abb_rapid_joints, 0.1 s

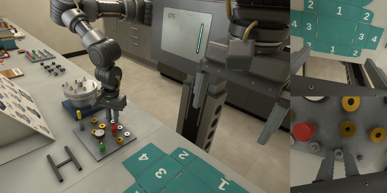R joints 98 8 -119 116 -61 -4 -17, 410 -85 29, 0 0 -100, 53 -85 0, 20. L joints -26 139 40 121 -67 37 157, 424 346 323, 0 0 -100, 0 -100 0, 110. Torso joints 754. Base. Camera 697 438 517, -56 -63 -53, -76 65 3
T_ROB_R: MoveAbsJ [98.4,8.1,-119.5,116.3,-60.6,-4.4,-17.0], vmax, fine, tool0;
T_ROB_R: g_MoveTo 19.5;
T_ROB_L: MoveAbsJ [-26.3,139.1,40.3,120.8,-67.0,37.1,157.0], vmax, fine, tool0;
T_ROB_L: g_MoveTo 110.0;
Set_torso [754.1];
Set_base [0.0,0.0,0.0];

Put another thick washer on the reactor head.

T_ROB_R: MoveAbsJ [99.4,8.2,-118.9,116.9,-61.0,-3.6,-16.5], vmax, fine, tool0;
T_ROB_R: g_MoveTo 0.3;
